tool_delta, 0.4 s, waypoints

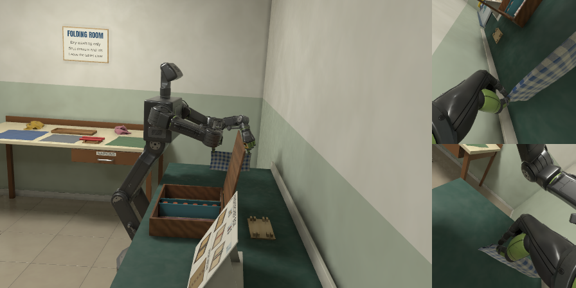R 22 592 2339, 1 100 1, -2 -1 100, 0, tips 15 29 124, 18 43 123, 6 45 63, -10 43 56, -22 42 51. L 251 592 2338, 30 95 1, -2 0 100, 0, tips 16 -41 123, 16 -56 124, 6 -45 62, -10 -43 56, -22 -42 51. Base. Camera 777, 1 23 97, 100 -6 0

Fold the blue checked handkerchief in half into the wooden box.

R526463466501500499500t501513496i501492497m500500500r499499501l500500500 L514462460500492500500t501493497i501507498m500501501r499500500l501501501 B500500500
